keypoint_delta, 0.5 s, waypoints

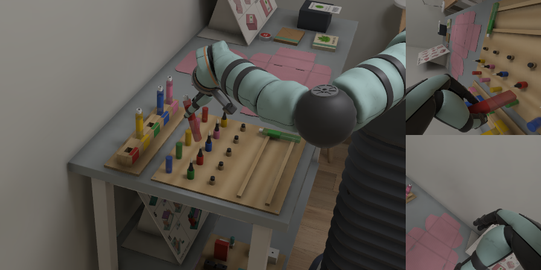R 302 342 1405, 0 100 0, -87 0 50, 81, tips 13 -10 103, 18 89 104, 3 90 105. L 4 618 1015, -52 85 10, -39 -13 -91, 8, tips 13 -24 104, 13 -52 106, 5 -37 57. Base. Camera 765, 3 56 83, 100 -5 0

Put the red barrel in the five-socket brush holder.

R500500500500500500500500500 L400531494466471518459470504t500495499i501505499m500500500 B500500500
